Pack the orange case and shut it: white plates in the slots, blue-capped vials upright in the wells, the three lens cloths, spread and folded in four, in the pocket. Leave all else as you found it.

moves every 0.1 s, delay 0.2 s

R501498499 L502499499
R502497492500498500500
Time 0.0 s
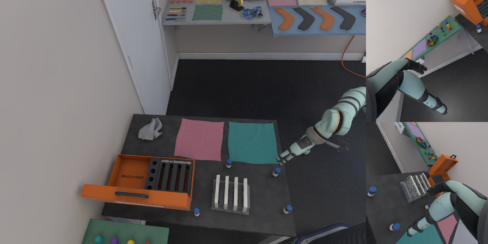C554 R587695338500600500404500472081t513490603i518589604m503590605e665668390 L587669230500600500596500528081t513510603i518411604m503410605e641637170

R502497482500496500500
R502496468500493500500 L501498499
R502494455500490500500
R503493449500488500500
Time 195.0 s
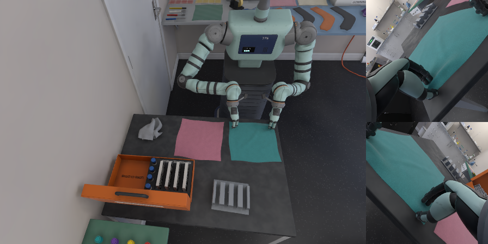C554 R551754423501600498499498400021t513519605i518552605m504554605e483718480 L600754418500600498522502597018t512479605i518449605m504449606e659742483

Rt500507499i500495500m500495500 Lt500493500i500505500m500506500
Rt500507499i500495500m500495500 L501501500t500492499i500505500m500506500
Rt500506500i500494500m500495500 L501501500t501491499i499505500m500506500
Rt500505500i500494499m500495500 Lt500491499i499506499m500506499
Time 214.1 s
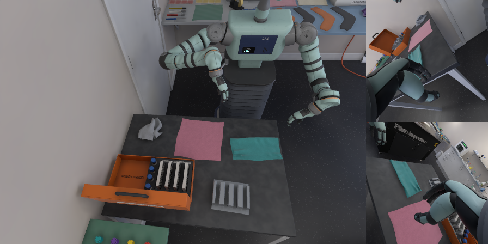C554 R530701429500600500535500406036t513515604i518563605m504564605e461684484 L626741411497600499598503520036t513485604i518436605m503436605e676732471

B531509450
B535510444
B534510445
B528509454
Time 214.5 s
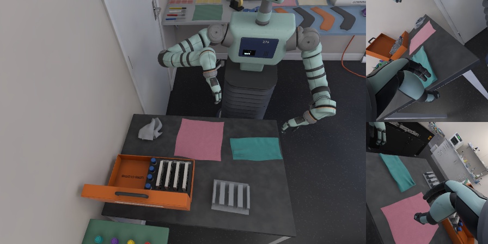C554 R519701425500600501522501402036t513515604i518563605m504564605e458684490 L611741394497600500600503506036t513485604i518436605m503436605e669732447

B517506470
B507502488
hold
hold
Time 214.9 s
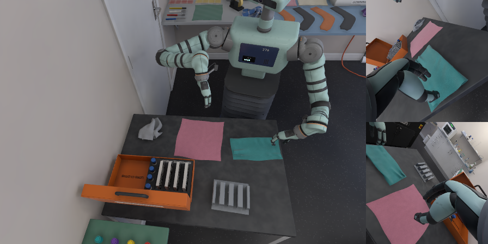C554 R511701423500600501513501401036t513515604i518563605m504564605e456683494 L600741383497600500600503497036t513485604i518436605m503436605e663732431

hold
R500500497
hold
hold
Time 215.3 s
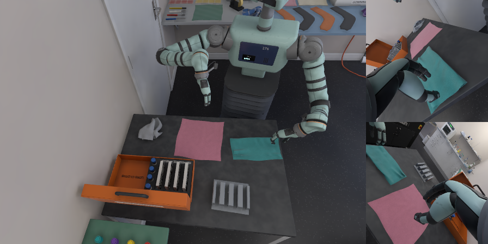C554 R511701424500600500513500401036t513515604i518563605m504564605e457684494 L600741384497600500600503497036t513485604i518436605m503436605e662732431

hold
hold
hold
L499510500
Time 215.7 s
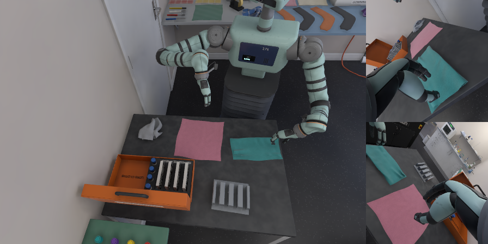C554 R511701424500600500513500401036t513515604i518563605m504564605e457683494 L600741384497600500600503497036t513485604i518436605m503436605e663732431

L497522499
L497525500
L497523500499500499500e488510510
L498514500e490506506
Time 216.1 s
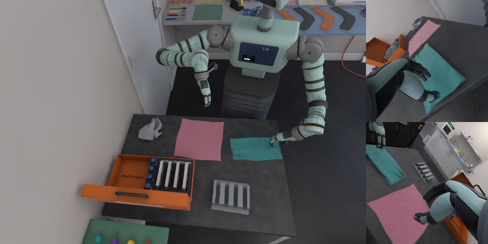C554 R511701423500600501513500401036t513515604i518563605m504564605e457684494 L599749383497600501600503497036t513485604i518436605m503436605e660735435

Le496502502
hold
hold
hold
hold
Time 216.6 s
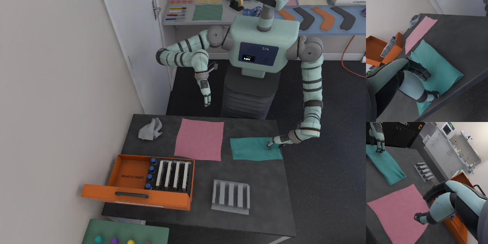C554 R511701424500600500513500401036t513515604i518563605m504564605e457684494 L598753383498600500600502497036t513485604i518436605m503436605e658736437

L500498500
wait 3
L501499501
L501500501
hold
L500500500
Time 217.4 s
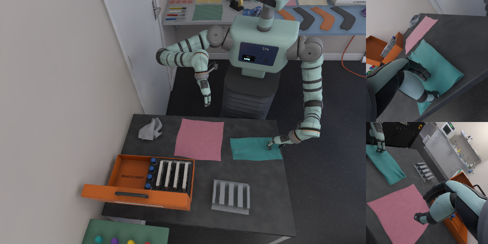C554 R511701424500600500513500401036t513515604i518563605m504564605e457684494 L598753383498600500600502497036t513485604i518436605m503436605e658736436

L500500500
L500500501
hold
hold
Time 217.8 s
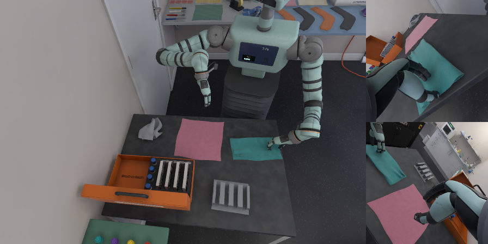C554 R511701424500600500513500401036t513515604i518563605m504564605e457684494 L598753383498600500600502497036t513485604i518436605m503436605e657737437

Lt500497500i500503500m500503500
L501500501t500495500i500505500m500505500
Lm500505500
Lt500496500i500505500m500505500
L500501500t500496500i500505500m500505500
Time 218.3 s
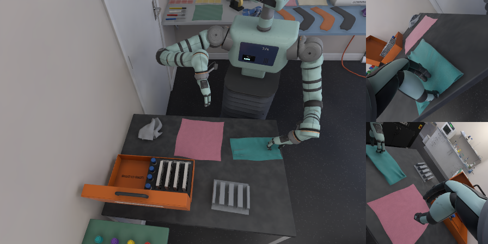C554 R511701424500600500513500401036t513515604i518563605m504564605e457684494 L598754383498600500600502497031t513483604i518440605m503440605e658737437

Lt500496500i500505500m500505500
Lt500496500i500505500m500505500
Lt500496500i500505500m500505500
Lt500495500i500505500m500505500
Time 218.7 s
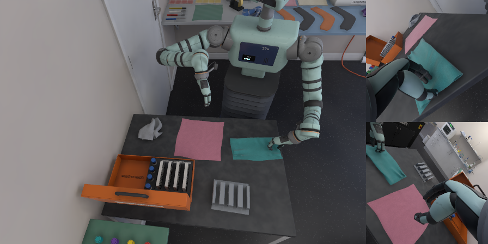C554 R511701424500600500513500401036t513515604i518563605m504564605e457684494 L598754383498600500600502497022t513479604i518445605m503445605e657737437

Lt500495500i500506500m500505500
Lt500495500i500506500m500506500
Lt500495500i500506500m500506500
Lt500494500i500507500m500506500
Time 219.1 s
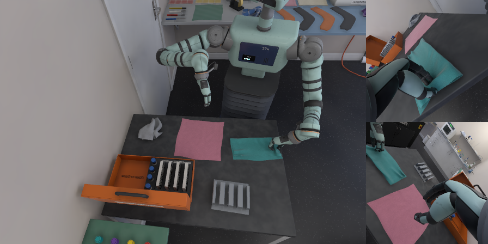C554 R511701424500600500513500401036t513515604i518563605m504564605e457684494 L598754383498600500600502497013t513476605i518451606m503451606e657737437

L501501501t500495500i500507499m500506500
L501501501t500498499i500508498m500507499
Lt501495499i499503499m500502499
Lt502488497i499506498m501503498
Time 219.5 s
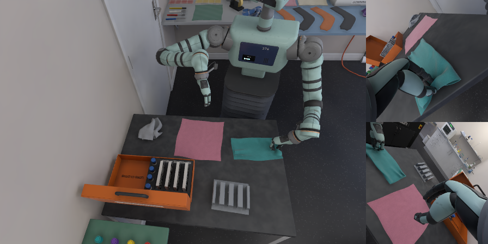C554 R511701424500600500513500401036t513515604i518563605m504564605e457684494 L598754383498600500600502497004t512473605i518457606m503457606e657737437

Lt503480494i498510496m501505497
Lt503476491i498513494m501507496
hold
Lm500508496
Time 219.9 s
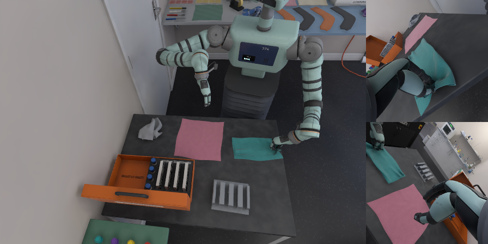C554 R511701424500600500513500401036t513515604i518563605m504564605e457684494 L598754383498600500600502497000t512471605i518459605m504458605e657737437

Lt503477491i498513494
hold
Li497514493
Lm502508496
hold
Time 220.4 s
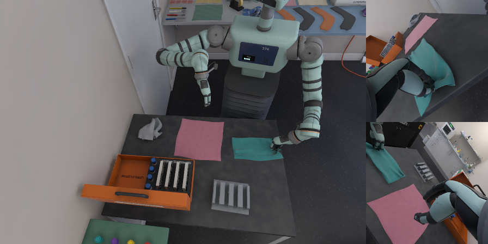C554 R511701424500600500513500401036t513515604i518563605m504564605e457684494 L598754383498600500600502497000t512470605i518459605m502459605e657737437

Lt503477491
L501501501
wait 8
L500496501501501500500
L498491501
L496484501
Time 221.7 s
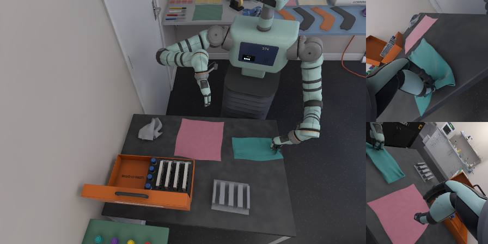C554 R511701424500600500513500401036t513515604i518563605m504564605e457684494 L598754383498600500600502497000t512470605i519459605m503459606e657737437

L494479501500501501500
L491478501
L489480502
L488483502e492495489
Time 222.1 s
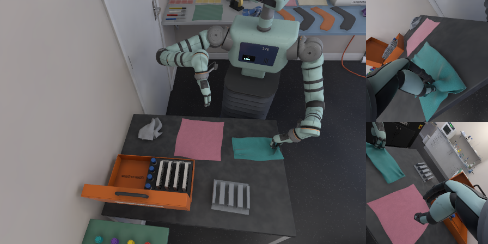C554 R511701424500600500513500401036t513515604i518563605m504564605e457683494 L596747383497600500600503495000t512470605i519460605m503458606e658733431

L488486501e490496491
L490490501
L494493501
L498496501
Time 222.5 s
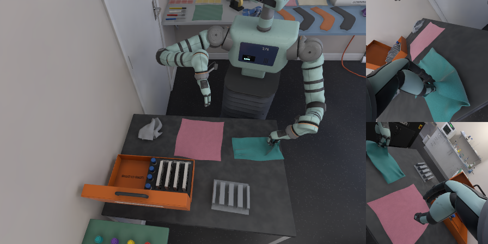C554 R511701424500600500513500401036t513515604i518563605m504564605e457683494 L590740383497600500600503495000t512470605i519460605m503458606e655731427

L500497501
hold
hold
L504502500
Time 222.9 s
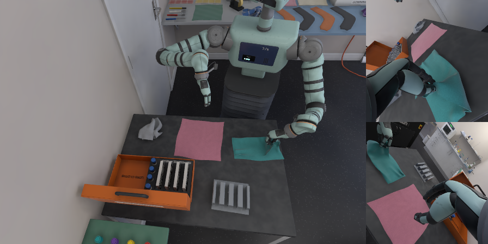C554 R511701424500600500513500401036t513515604i518563605m504564605e457683494 L589739383497600500600503495000t512470605i519460605m503458606e655731427

L508506500
L513510499
L516513498
L515516498
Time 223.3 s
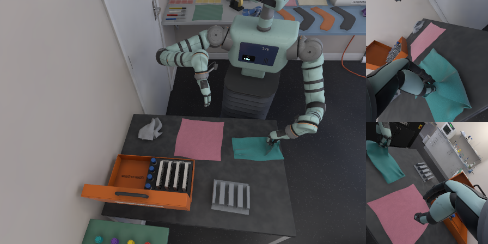C554 R511701424500600500513500401036t513515604i518563605m504564605e457683494 L592742383497600501600503495000t512470605i519460605m503458606e657732429

L513517498e500507510
L510516499e498507510
L507514500e498506508
L504511501e497504506
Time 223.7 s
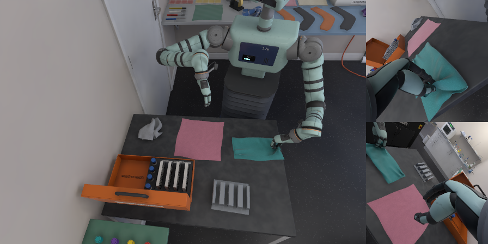C554 R511701424500600500513500401036t513515604i518563605m504564605e457684494 L598750382497600501600503495000t512470605i519460605m503458606e658735434

L501508501
hold
hold
hold
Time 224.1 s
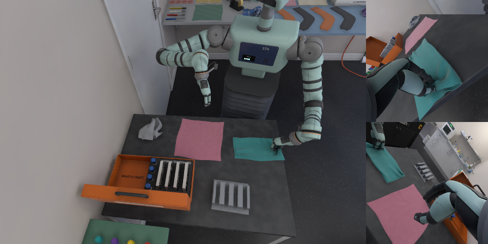C554 R511701424500600500513500401036t513515604i518563605m504564605e457683494 L598754382497600501600503495000t512470605i519460605m503458606e657736436

hold
hold
hold
hold
L501499501
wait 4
Lt503480492i497511495m501506496
Lt501494497i499497500m500494499
Lt501511500i500480502m500484501
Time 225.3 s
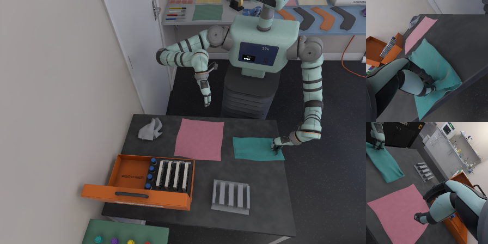C554 R511701424500600500513500401036t513515604i518563605m504564605e457684494 L598753382497600500600503495000t512470605i519459605m503458606e658736436

Lt500517500i499479500m501481500
Lt500521500i499478499
Lt500518499i498485498m501487499
Lt500513499i499493500m500493500
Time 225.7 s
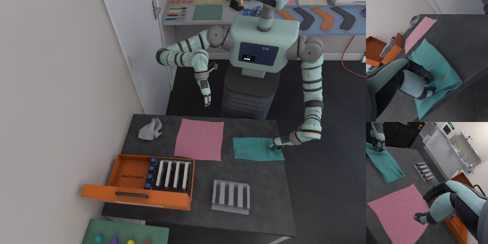C554 R511701424500600500513500401036t513515604i518563605m504564605e457683494 L599754382497600501600503495029t513482604i519440606m504441606e658736436

Li500499500
hold
Lt500494501i500503500m500502500
Lt501483499i500508499m500505498
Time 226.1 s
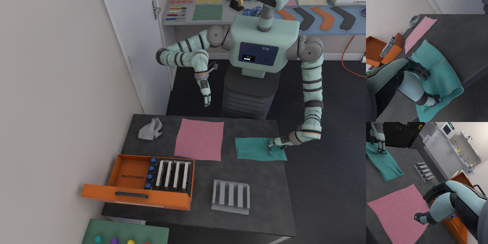C554 R511701424500600500513500401036t513515604i518563605m504564605e457683494 L599754382497600501600503495048t513494604i518434605m504434606e658736436

Lt502475497i499512498m500508498
Lt501479496i499511498m500507498
Lt500490499m500506500
Lt500500501i500502501
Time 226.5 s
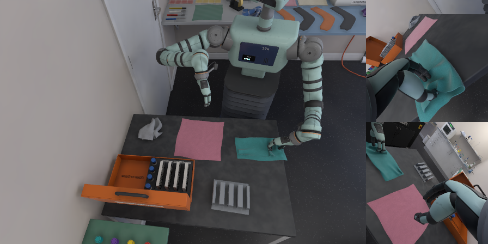C554 R511701424500600500513500401036t513515604i518563605m504564605e457683494 L599754382497600501600503495018t514473602i517445603m504441604e658736436

Lt499505502i501499501m500503501
hold
Lm500502500
Lt500503501i500500501
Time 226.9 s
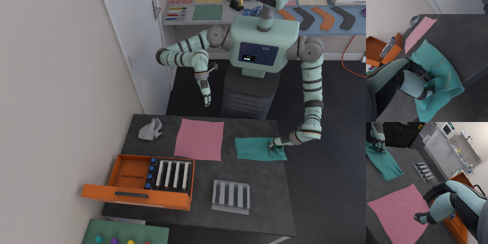C554 R511701424500600500513500401036t513515604i518563605m504564605e457683494 L599754382497600501600503495016t513474603i518446604m504445604e658736436

Li500499501m500501501
hold
hold
Lm500501500
hold
hold
Lt500501500
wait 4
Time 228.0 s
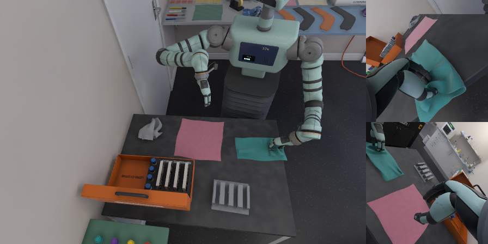C554 R511701424500600500513500401036t513515604i518563605m504564605e457683494 L599754382497600501600503495019t513477604i518445605m504447605e658736436

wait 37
L502499500
L504499500
L505499501
L504499501
L504499501
L504500501
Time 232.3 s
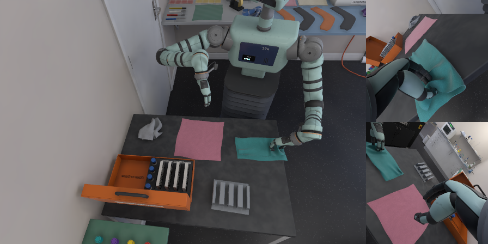C554 R511701424500600500513500401036t513515604i518563605m504564605e457683494 L600754382497600501600503495019t513477604i518445605m504447605e659736436

L504500500
L504499500
L504500501
L504500501
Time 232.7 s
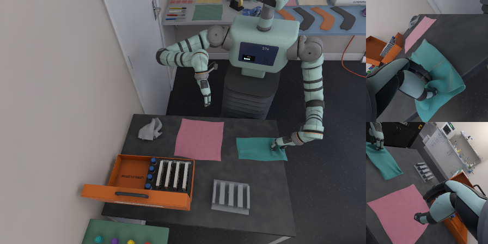C554 R511701424500600500513500401036t513515604i518563605m504564605e457683494 L601754382497600500600503495019t513477604i518445605m504447605e659736436

hold
L502500500
hold
hold
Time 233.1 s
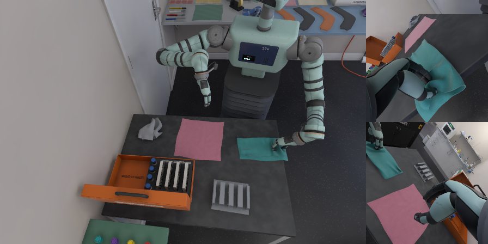C554 R511701424500600500513500401036t513515604i518563605m504564605e457684494 L602754382497600501600503495019t513477604i518445605m504447605e660736436

hold
Lt500501501
L502499501
L503494500500501500500t500505501i500496501m500495501
L505487500500501501500t500512501i500488501m500486501
L507482500500501505500t500516500i500483500m500483500
L508481500500501510500t500514499i500486499m500485499
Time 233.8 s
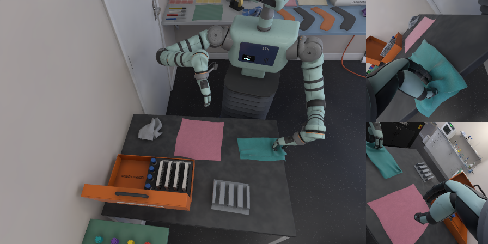C554 R511701424500600500513500401036t513515604i518563605m504564605e457684494 L603753381497600501600503495021t513478605i518444605m504446605e661735436

L511483500500500513500t500509499m500490499
L514487499501500514500m500495500
L514493499501500514500e501505509
L512497499501500515500e498507509
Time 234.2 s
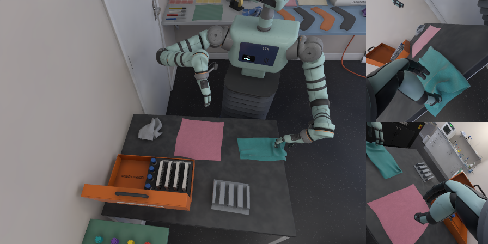C554 R511701424500600500513500401036t513515604i518563605m504564605e457683494 L607745381481598501598519494055t513494604i518427605m504427605e666734437

L512499499501501515500e499505508
L513500499501501514500e500503507
L514501500501500514500e500503507
L514501500501500514500e500503505
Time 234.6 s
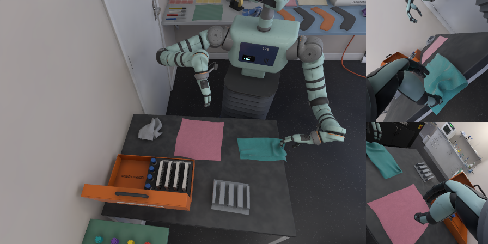C554 R511701423500600500513500401036t513515604i518563605m504564605e457683494 L612744380460592503591540493056t513495604i518426605m504426605e666736441

L513501499501501514500e499502503
L512503499501501514500
L512507499501500514500
L513511500501500513500
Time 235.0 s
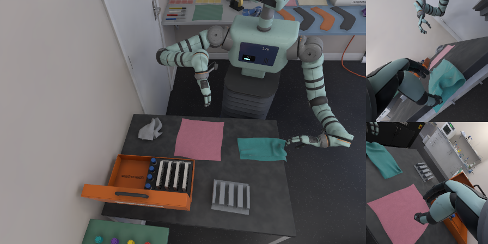C554 R511701424500600500513500401036t513515604i518563605m504564605e457684494 L617745379441580505580559494056t513495604i518426605m504426605e666737443

L512515500501500512500
L509518500500500510500
L506515500500500507500
L504510500501500505500
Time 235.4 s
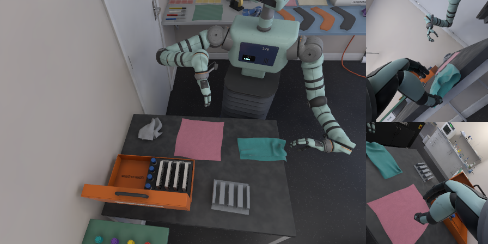C554 R511701424500600500513500401036t513515604i518563605m504564605e457684494 L622750379426567506567574495056t513495604i518426605m504426605e665738444

L502504501
L501500501
L501498501499500500500
hold
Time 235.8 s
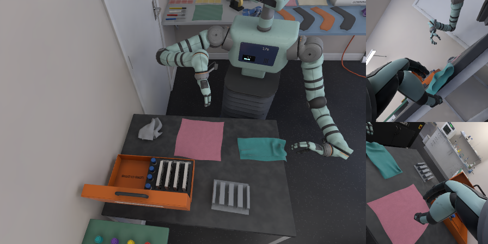C554 R511701423500600500513500401036t513515604i518563605m504564605e457684494 L623754379422562507562579495056t513495604i518426605m504426605e665738443

hold
L498499501t500501500i500498500m500499499
L495499501t500507500i500493500m500493499
L493500502t500510500i500490500m500490500
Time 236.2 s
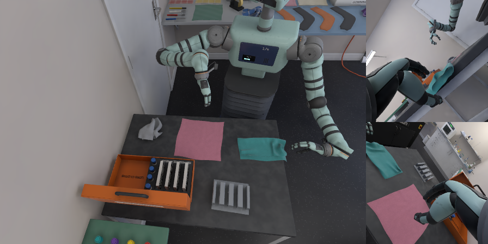C554 R511701424500600500513500401036t513515604i518563605m504564605e457684494 L623754379422562506561579495057t513495604i518426605m504426605e665738443

L492500503
L491500503
L491500502
L491500502
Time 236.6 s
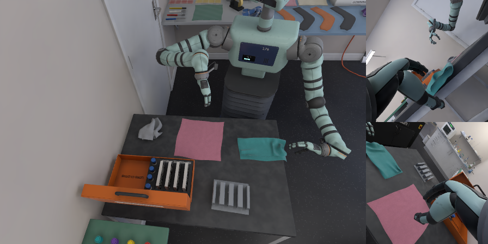C554 R511701424500600500513500401036t513515604i518563605m504564605e457684494 L620755379422562506562579495075t513504604i518417605m504417605e663739444

L490499502
L490499502
L491500502
L491500502
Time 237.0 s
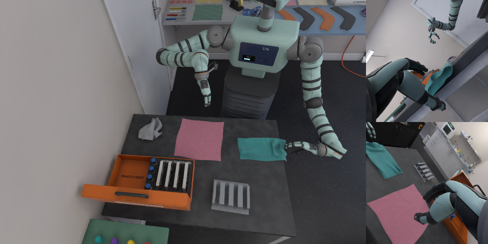C554 R511701424500600500513500401036t513515604i518563605m504564605e457684494 L616755380422562506562579495077t513505604i518416605m504416605e660740444

L491499502
L491499502
L491499502
L491499502
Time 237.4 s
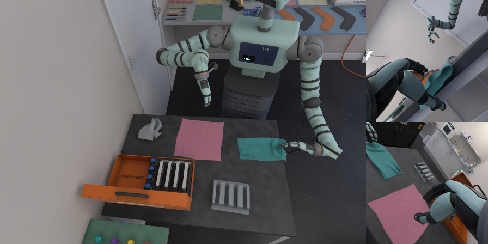C554 R511701424500600500513500401036t513515604i518563605m504564605e457684494 L612756380422562506562579495077t513505604i518416605m504416605e658741445

L491498502e490502500
L491498502
L491498502
L492496502
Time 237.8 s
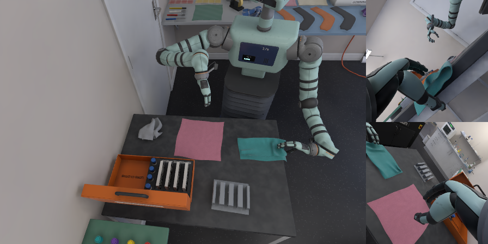C554 R511701424500600500513500401036t513515604i518563605m504564605e457684494 L607756381422562506562579495077t513505604i518416605m504416605e654742446

L494493502
L497491501
L500490501
L500489501
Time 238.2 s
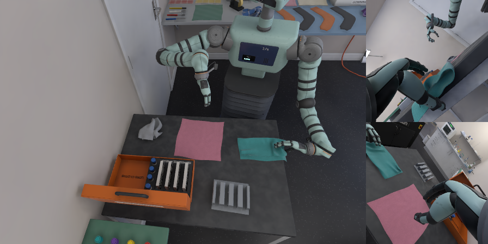C554 R511701424500600500513500401036t513515604i518563605m504564605e457684494 L604755381422562506562579495077t513505604i518416605m504416605e653742446

L500489501
L501490501
L501492501
L500493501
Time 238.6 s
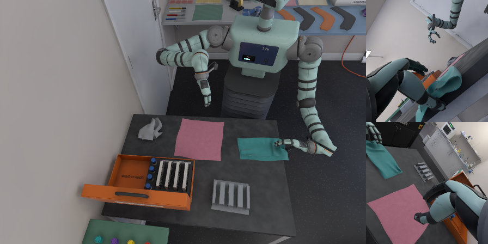C554 R511701424500600500513500401036t513515604i518563605m504564605e457684494 L604750381422562506562578495077t513505604i518416605m504416605e654742446

L500494500
hold
L501498501
hold
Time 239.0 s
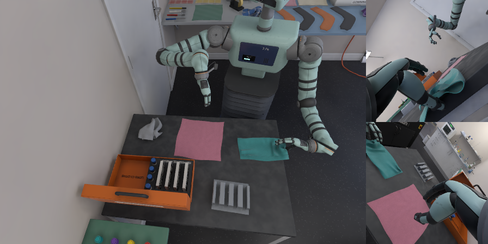C554 R511701424500600500513500401036t513515604i518563605m504564605e457684494 L604748381422562506562579495077t513505604i518416605m504416605e654742446

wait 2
Lt500495500i500504500m500503500
Lt500493500i500506500m500505500
Li500506500
Lt500494500i500506500m500505500
Lt500493500i500506500m500505500
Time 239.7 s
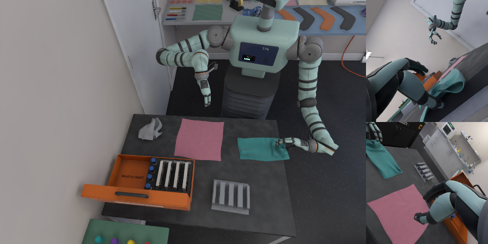C554 R511701424500600500513500401036t513515604i518563605m504564605e457684494 L604748381422562506562579495068t513500604i518421605m504420605e654742446

Lt500493500i500506500m500505500
Lt500494500i500506500m500505500
Lt500494500i500506500m500505500
Lt500495500i500506500m500505500
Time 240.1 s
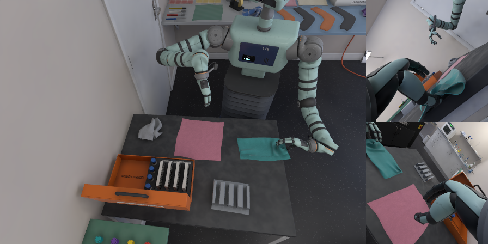C554 R511701424500600500513500401036t513515604i518563605m504564605e457684494 L604748381422562506562579495054t513493604i518428605m504425605e654742446

Lt500495500i500505500m500505500
Lt500496500i500505500m500505500
Lt500496500i500505500m500505500
Lt500497500i500505500m500505500
